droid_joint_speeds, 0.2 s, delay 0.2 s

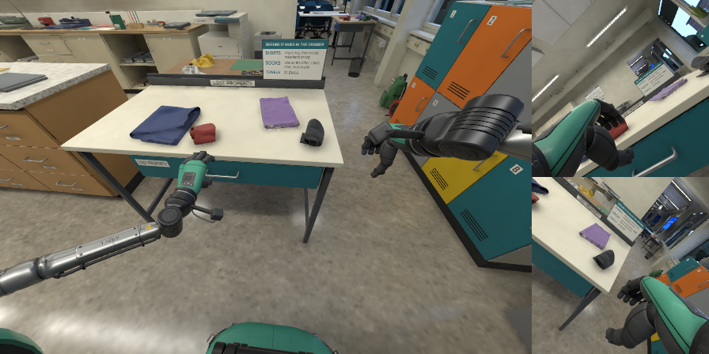R joints 96 72 -83 128 50 -66 61, 529 -217 931, 16 1 -99, 99 4 16, 56, tips 15 11 125, 21 82 125, 4 82 125, -12 83 122, -28 84 109. L joints 30 65 -54 117 -50 -50 109, 572 240 824, 79 0 -62, -62 1 -79, 47, tips 15 -16 124, 21 -78 125, 4 -78 125, -12 -79 122, -27 -81 109. Torso joints 188. Base. Head 6 36. Camera 171 9 1233, 68 8 -73, 10 -100 -2

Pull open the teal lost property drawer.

[0.00, 0.00, 0.00, 0.00, 0.00, 0.00, 0.00, 0.42, 0.000, 0.000, 0.000, 0.000, 0.000, 0.000, 0.000, 0.000, 0.000, 0.000, 0.000, 0.000, 0.000, 0.000, 0.000, -0.02, -0.44, -0.08, -0.76, -0.82, 0.01, 0.66, 0.50, 0.000, 0.000, 0.000, 0.000, 0.000, 0.000, 0.000, 0.000, 0.000, 0.000, 0.000, 0.000, 0.000, 0.000, 0.000, 0.000, 0.000, 0.000, 0.00, 0.00, 0.00]
